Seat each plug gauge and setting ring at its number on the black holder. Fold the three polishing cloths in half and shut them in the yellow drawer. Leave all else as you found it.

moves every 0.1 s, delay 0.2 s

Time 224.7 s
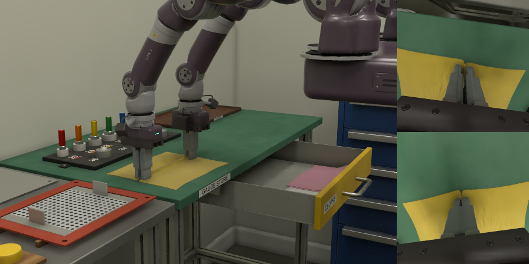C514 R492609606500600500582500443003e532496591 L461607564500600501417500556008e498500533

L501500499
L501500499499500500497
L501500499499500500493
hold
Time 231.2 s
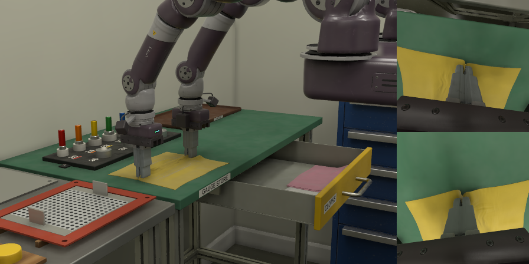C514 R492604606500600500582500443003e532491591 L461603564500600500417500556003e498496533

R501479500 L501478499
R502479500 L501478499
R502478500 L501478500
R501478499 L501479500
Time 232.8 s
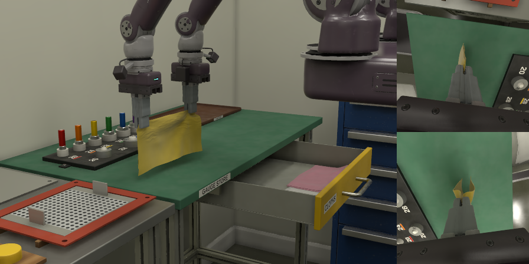C514 R492576606500600500582500443003e537468589 L461575564500600500417500556003e502473530

hold
hold
hold
hold
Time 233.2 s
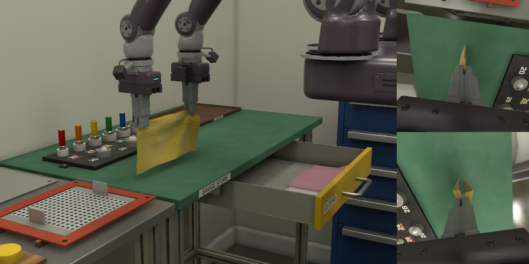C514 R492576606500600500582500443003e537468589 L461575564500600500417500556003e502473530

hold
hold
hold
hold
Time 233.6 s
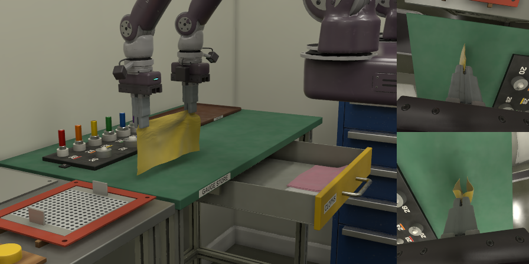C514 R492576606500600500582500443003e537468589 L461575564500600500417500556003e502473530

hold
hold
hold
B499499500
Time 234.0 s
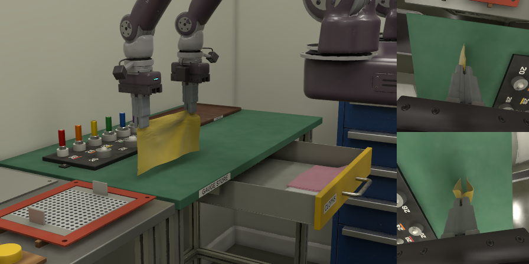C514 R492576606500600500582500443003e537468589 L461575564500600500417500556003e502473530

B497494500
B492486500
B486476500
B481467500
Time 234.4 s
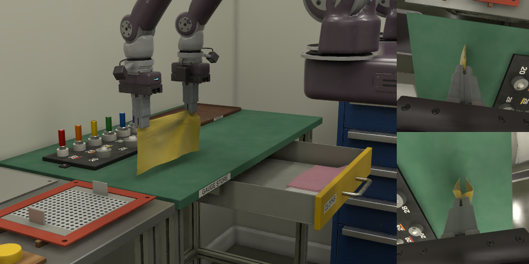C514 R494576607501600500582499443003e540468590 L463575565501600500417500556003e505473531

B478460500
B474454500
B471450500
B469446500
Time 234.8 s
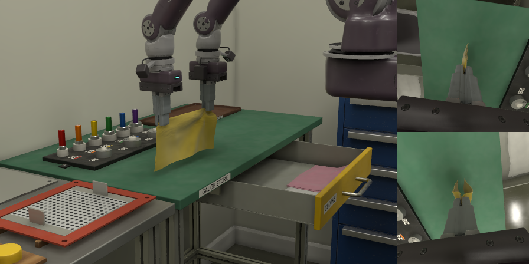C514 R512576617500600500582500443003e558468600 L481575575500600500417500556003e522472541

B468444500
B468443500
B468443500
B469445500
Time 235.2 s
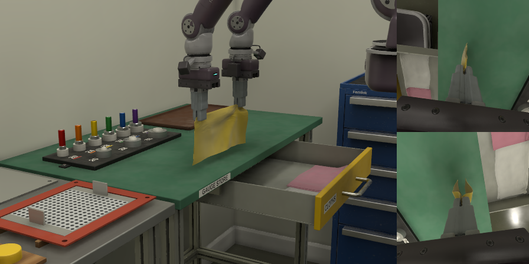C514 R533576629500600500582500443003e582468614 L503575587500600500417500556003e547473554

B470448500
B474455499
B477461499
B481468500
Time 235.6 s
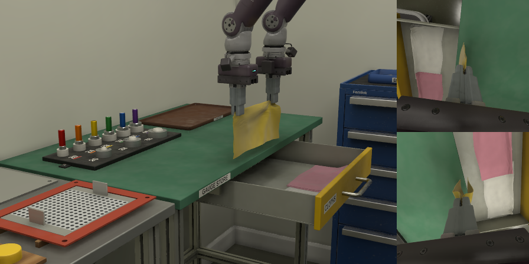C514 R560576644500600499582500443003e605468626 L529574602500600500417500556003e570473567

B486476500
B491484500
B497493500
hold
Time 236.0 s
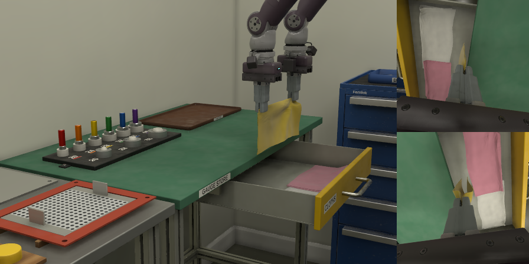C514 R571576650500600499582500443003e616468633 L540575608500600500417500556003e581473573

hold
hold
hold
hold
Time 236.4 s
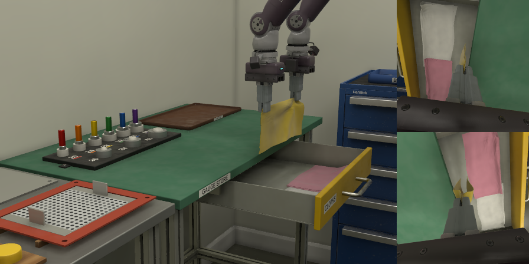C514 R570576650500600500582500443003e617468633 L540575608500600500417500556003e581473574

hold
hold
hold
hold
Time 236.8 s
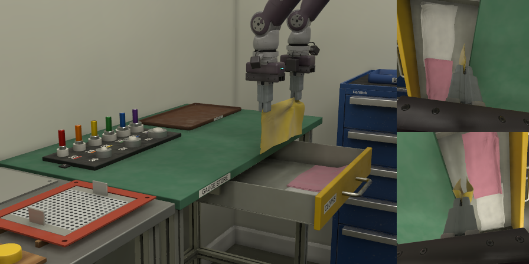C514 R571576650500600500582500443003e617468633 L541575608500600500417500556003e581473574

hold
hold
hold
hold
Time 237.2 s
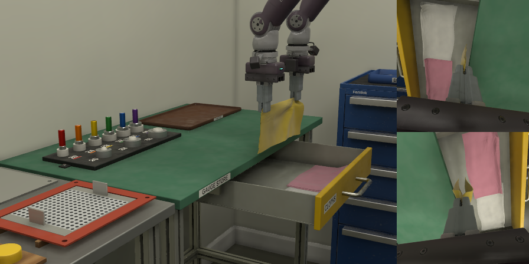C514 R571576650500600500582500443003e617468633 L540575608500600500417500556003e581473574

hold
hold
hold
hold
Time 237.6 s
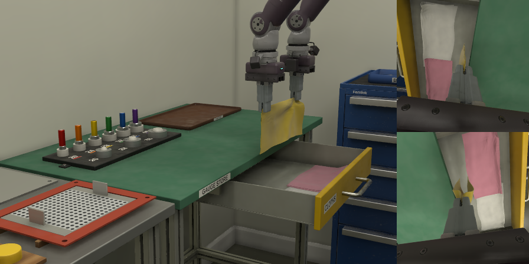C514 R571576650500600500582500443003e617468633 L540575608500600500417500556003e581473574

hold
hold
hold
hold
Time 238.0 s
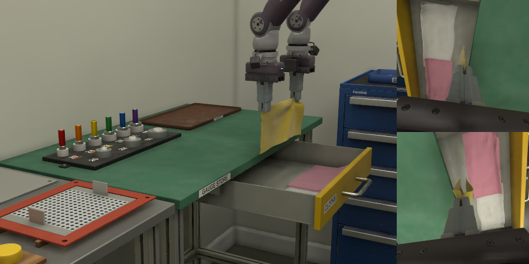C514 R571576650500600500582500443003e617468633 L540575608500600500417500556003e581473574

hold
hold
hold
hold
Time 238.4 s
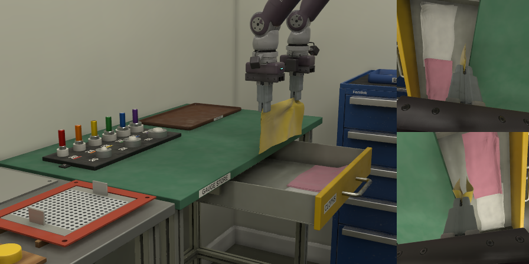C514 R571576650500600500582500443003e617468633 L540575608500600500417500556003e581473574

R501500500 L501500500
R500501500 L501502500
R500504501 L501504500
R499506501500499500500 L501506500500499500500
R498508502 L501508500
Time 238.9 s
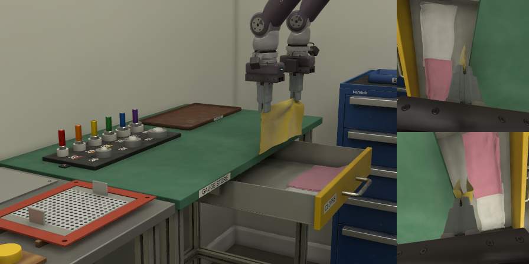C514 R571577651500600500582499443003e616469633 L540576608500600500417500556003e581474574

R498510503 L501510501
R498512503500499501500 L501513501500499500500
R497513503 L501515501
R498515503501499500500 L501516501500499501500
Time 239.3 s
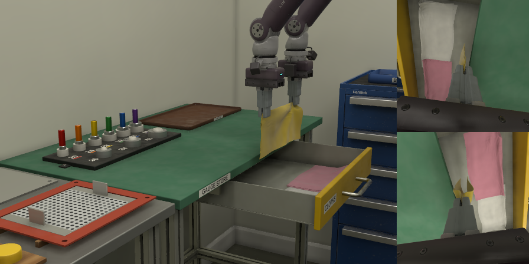C514 R570581652500600499583499444003e615474634 L540580609500600500417500556003e580478575

R499517502501498500500 L500517500500498501500
R499518501 L501518499
R500519500500499501500 L500518500500499500500
R500519500500498500500 L500519500500499500500
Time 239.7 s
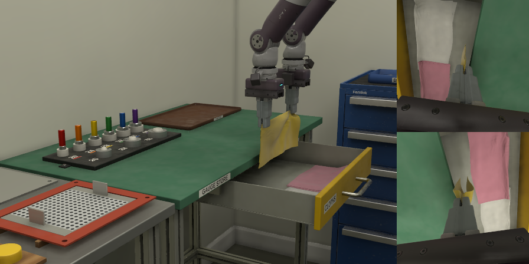C514 R569588653501600500584499446003e613481635 L540588609500600500416500554003e579484576

R500519501 L500519500500498501500
R501519500501499501500 L501519499
R502519499501499501500 L503518498
R506517496 L507517496
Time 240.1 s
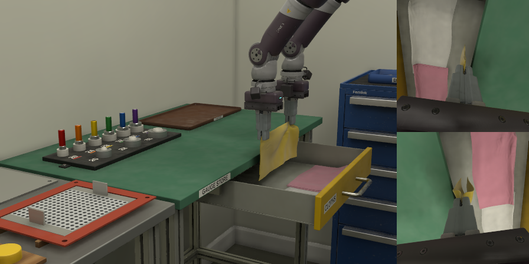C514 R568597653501600500585499448003e612489636 L540597610500600499414500552003e578492577

R510515494 L510515494
R512513493 L513513492
R514513492 L514512491
R514513492 L514512491
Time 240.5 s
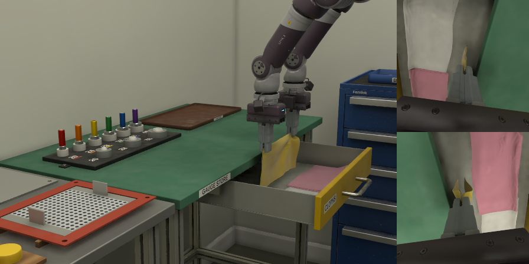C514 R571606651500600500586500448003e612493635 L544605607500600499414500552003e579496577

R514512492 L514512492
R515512492 L514512492
R514512492 L514512492
R514513492 L514512491
